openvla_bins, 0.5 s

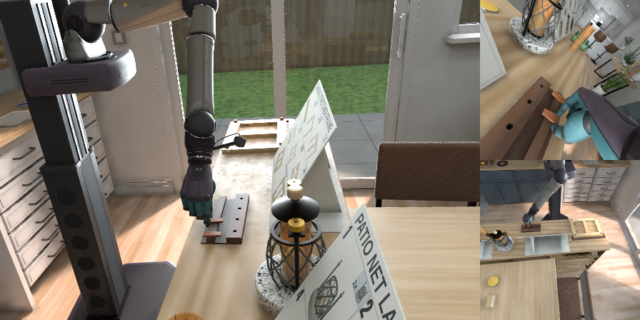R -79 146 956, 7 90 42, -7 43 -90, 6, tips 15 32 124, 16 62 125, 6 44 73, -10 40 65, -21 39 59. Base. Camera 552, -7 -90 -42

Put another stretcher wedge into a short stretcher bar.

128 122 125 128 128 128 0 128 124 129 128 132 129 128 128 125 128 128 125 129 128 126 128 128 128
